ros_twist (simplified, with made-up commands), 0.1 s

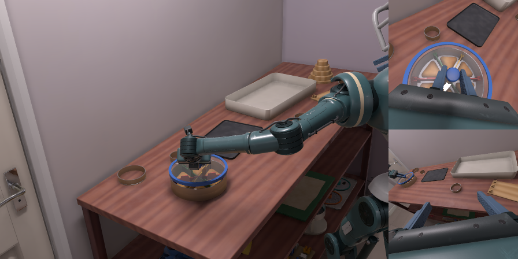R 444 -132 269, 32 83 -45, 91 -40 -9, 110. L 151 715 97, 70 -19 -69, -27 -96 -1, 30. Base. Camera -1124 879 864, 89 -11 -44, -16 -98 -7

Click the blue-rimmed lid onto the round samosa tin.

right_twist: {linear: {x: 0.000, y: 0.000, z: 0.000}, angular: {x: 0.00, y: 0.00, z: 0.00}}
right_gripper: {position: 0.110}
left_twist: {linear: {x: 0.012, y: 0.005, z: -0.036}, angular: {x: 0.00, y: 0.00, z: 0.00}}
left_gripper: {position: 0.000}
cmd_vel: {linear: {x: 0.000, y: 0.000}, angular: {z: 0.00}}
